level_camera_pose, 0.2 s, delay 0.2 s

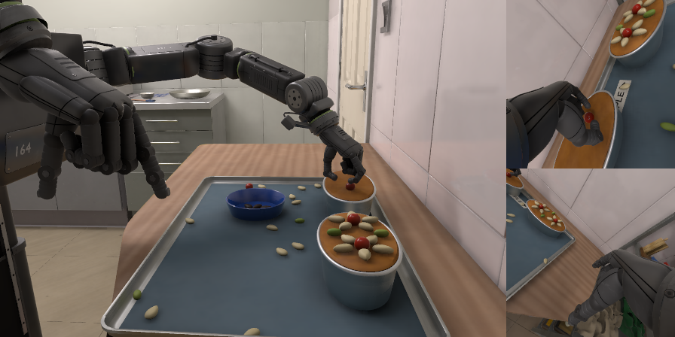R -129 108 322, 0 100 0, 100 0 -7, 61, tips 12 -11 103, 13 89 104, 5 36 62, -8 33 55, -18 33 50. L 180 265 791, 2 100 2, -76 0 65, 14, tips 14 -20 91, 14 -58 92, 5 -37 61, -8 -34 54, -18 -34 47. Base. Camera 1273, -1 28 96, 100 2 0
R468527330500600500600500493061t500500500i500500500m500500500r500500500l500500500 L545566448502600502424500565014t500500500i500500500m500500500r500500500l500500500 B500500500

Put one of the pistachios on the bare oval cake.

Rt500501500i500499500 L529570443516599505466500594010t500497498i500503499m499500500r500500502l501501503
